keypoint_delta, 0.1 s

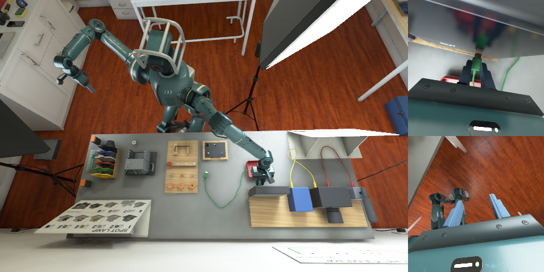R -741 905 706, 0 100 0, -83 0 56, 60. L 267 1086 161, 1 90 -45, -100 1 -1, 20. Base. Camera 1143, -4 92 38, 100 4 0

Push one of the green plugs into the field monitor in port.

R500500500 L500499495519500500480500500 B500500500
